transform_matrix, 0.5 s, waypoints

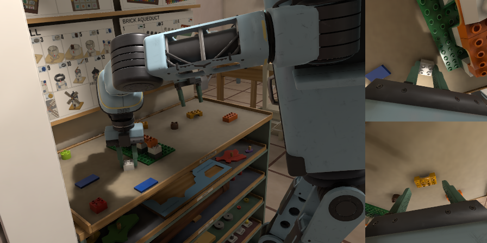R 415 -407 875, -25 24 -94, -70 -71 0, 79. L 509 61 831, 0 0 -100, -92 -40 0, 31. Base. Camera 106 815 1305, 26 -89 -38, -96 -26 -5
right matrix: 0.669 -0.701 -0.247 0.415 -0.659 -0.713 0.239 -0.407 -0.344 0.003 -0.939 0.875; gripper: 0.079
left matrix: 0.398 -0.917 -0.001 0.509 -0.917 -0.398 0.001 0.061 -0.002 0.001 -1.000 0.831; gripper: 0.031
base: 0.000 0.000 0.000

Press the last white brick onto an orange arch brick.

left matrix: 0.444 -0.896 -0.001 0.507 -0.896 -0.444 0.002 0.058 -0.002 0.000 -1.000 0.860; gripper: 0.000
